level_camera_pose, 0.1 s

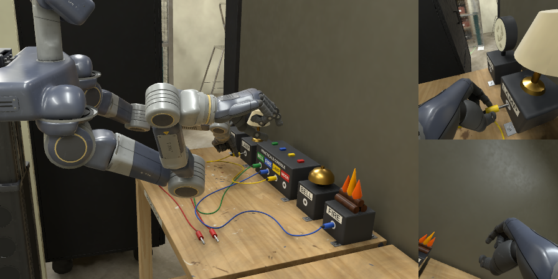R 134 288 900, 71 69 15, 68 -72 14, 15, tips 15 26 124, 15 68 125, 6 44 74, -10 40 66, -21 39 60. L 112 629 1643, 47 86 19, 38 0 -93, 3, tips 15 -34 124, 16 -59 126, 7 -45 64, -10 -43 57, -22 -41 52. Base. Camera 676, 1 33 94, 100 -2 0
R533572475571569515568428514015t500500500i500500500m500500500r500500500l500500500 L528657661547586519538500407003t500500500i500500500m500500500r500500500l500500500 B500500500

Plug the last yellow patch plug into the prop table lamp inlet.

R533572475571569515568428514014m500499500 L529657661547586519538500407000t501493498i501507498m499500500l501500500
